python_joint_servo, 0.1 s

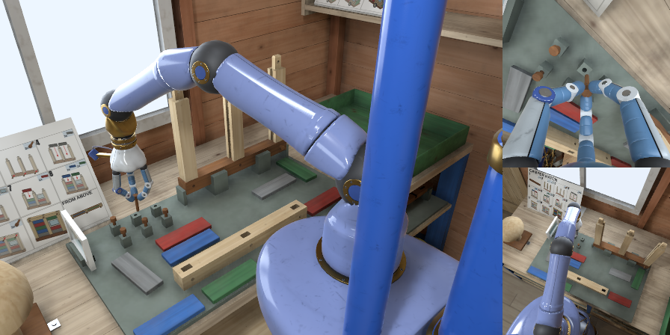R joints -15 61 5 60 -4 59 98, 639 187 885, -1 2 -100, 20 -98 -3, 9, tips 0 -11 146, 11 6 146, -12 7 146. Torso joints 580. Base. Camera -272 500 1519, 67 -52 -53, -63 -78 -3
arm.servo_j([-0.256, 1.068, 0.094, 1.043, -0.065, 1.037, 1.707])
arm.gripper.move(0.009)
arm.move_thumb(0.000, -0.011, 0.146)
arm.move_index(0.011, 0.006, 0.146)
arm.move_middle(-0.012, 0.007, 0.146)
torso.move(0.580)
base.move(0.000, 0.000, 0.000)

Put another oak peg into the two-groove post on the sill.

arm.servo_j([-0.205, 0.832, 0.093, 1.409, -0.093, 0.785, 1.653])
arm.gripper.move(0.000)
arm.move_thumb(0.000, 0.000, 0.140)
arm.move_index(-0.004, -0.003, 0.136)
arm.move_middle(0.004, -0.001, 0.137)
